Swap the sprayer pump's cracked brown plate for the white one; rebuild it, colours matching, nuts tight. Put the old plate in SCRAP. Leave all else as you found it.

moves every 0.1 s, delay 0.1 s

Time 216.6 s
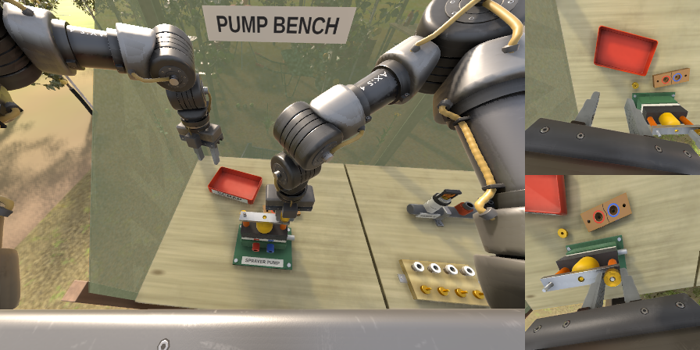C550 R517618308500600500600500496027e568518324 L459602350500600500594500467046e409514318 E500550

R501500500500535500500e499498499
R501500500500552500500
R501500500500558500500
R501500500500559500500
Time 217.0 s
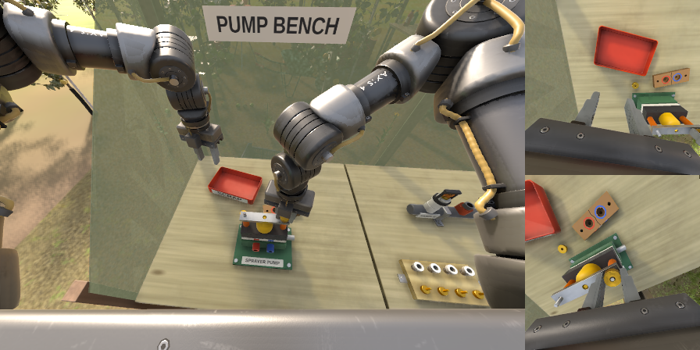C550 R517618308500600500585500447027e568518324 L459602350500600500594500467046e409514319 E500550

R500500500500559500500e500500500
R500500500500559500500
R500500500500559500500
R500500500500558500500
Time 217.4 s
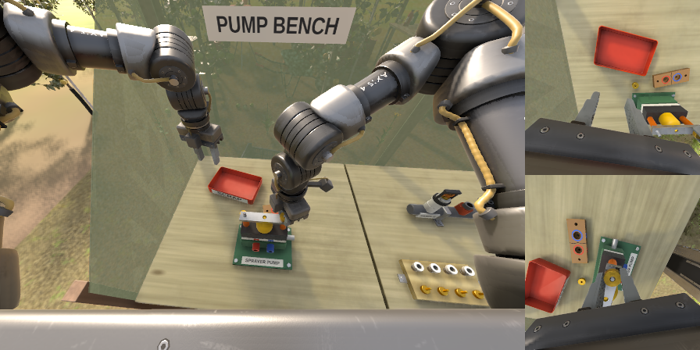C550 R517618308500600500527500404027e568518324 L459602350500600500594500467046e409514319 E500550

R500500500500558500500e500500500
R500500500500559500500
R500500500500559500500
R500500500500558500500e501500500
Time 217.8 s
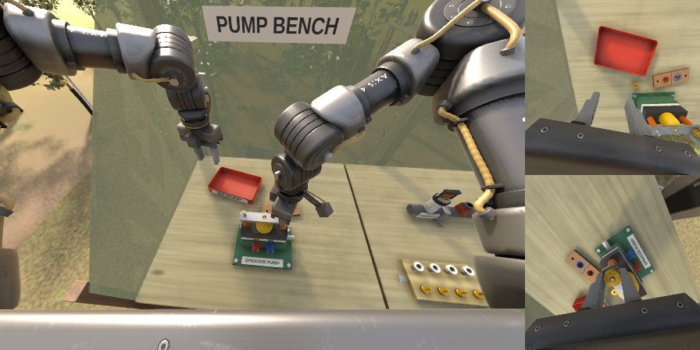C550 R517618308500600500439500421027e569519325 L459602350500600500594500467046e409514319 E500550

R500500500500559500500
R500500501500559500500
R500500501500558500500
R500500501500559500500e500499500
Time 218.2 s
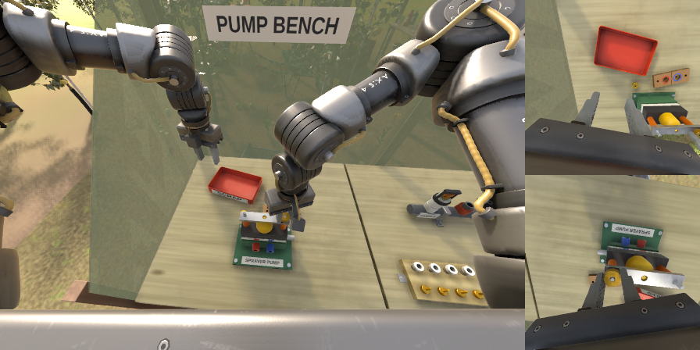C550 R517618308500600500400500493027e569520325 L459602350500600500594500467046e409514319 E500550

R501500501500559500500
R501500501500558500500
R501500501500559500500
R501500501500560500500e499498499
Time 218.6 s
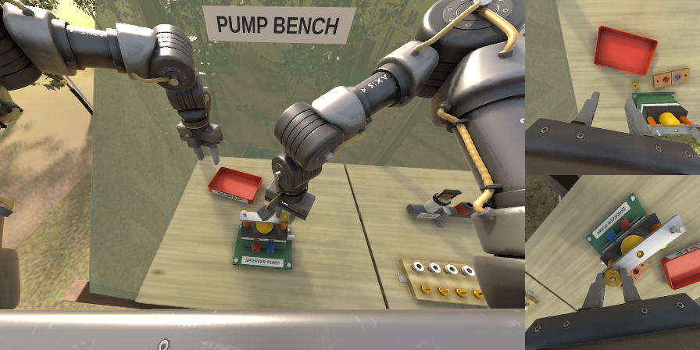C550 R517618308500600500427500569027e569520325 L459602350500600500594500467046e409514319 E500550

R501500501500559500500
R501500501500558500500
R501500501500559500500
R501500500500559500500
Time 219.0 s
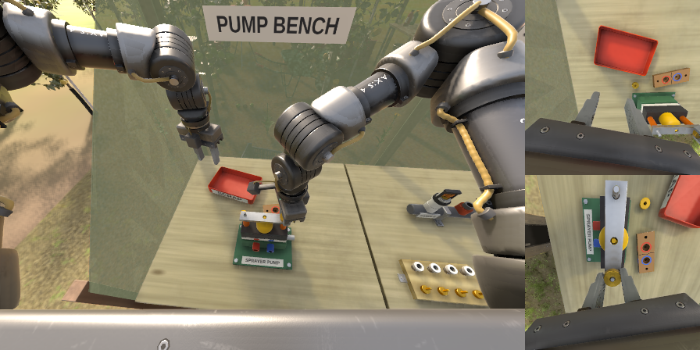C550 R517618308500600500503500600027e569520325 L459602350500600500594500467046e409514319 E500550

R501500500500558500500e500499500
R501500500500546500500
R501500500500525500500
hold
